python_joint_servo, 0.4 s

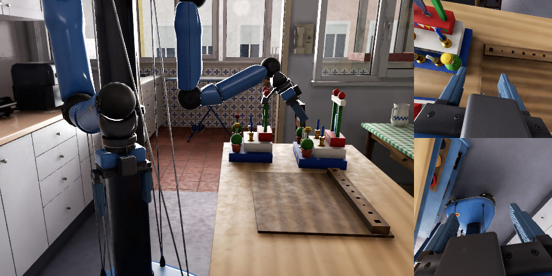R joints 0 8 101 0 -109 0, 480 -216 166, 0 0 -100, 0 -100 0, 94. L joints 60 -8 124 7 -82 -12, 308 559 234, 39 43 -82, 74 -67 0, 60. Torso joints 830. Base. Camera 1123 -431 495, -80 54 -27, 56 83 0
right.servo_j([0.000, 0.142, 1.763, 0.000, -1.905, 0.000])
right.gripper.move(0.094)
left.servo_j([1.053, -0.143, 2.169, 0.127, -1.424, -0.201])
left.gripper.move(0.060)
torso.move(0.830)
base.move(0.000, 0.000, 0.000)

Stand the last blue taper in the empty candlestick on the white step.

left.servo_j([1.053, -0.140, 2.166, 0.130, -1.424, -0.202])
